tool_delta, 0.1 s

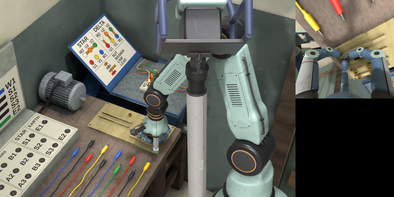R 44 1328 1204, -1 100 0, -6 0 100, 23, tips 0 -20 133, 16 10 132, -17 10 132. Base. Camera 1344, 1 67 74, 100 -2 0

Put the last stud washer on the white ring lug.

R500500501500500500492t500505500i497498501m504498500
